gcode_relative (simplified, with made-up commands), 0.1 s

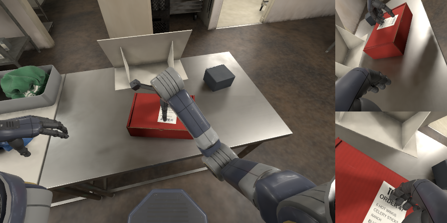R 454 4 108, -18 4 -98, 96 -19 -19, 75, tips 15 3 124, 21 94 125, 4 92 125, -12 91 121, -28 92 108. L 292 396 149, 0 -1 -100, -57 82 -1, 96, tips 15 11 123, 21 -104 124, 4 -104 126, -12 -104 122, -28 -103 103. Base. Head 0 55. Camera 103 1 605, 57 0 -82, 0 -100 0

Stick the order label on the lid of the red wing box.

T1 G91 G1 X-0.7 Y0.1 Z0.1 A0.0 B0.0 C0.0 S74.2
T1 M100 (middle) -0.3 -1.4 0.6
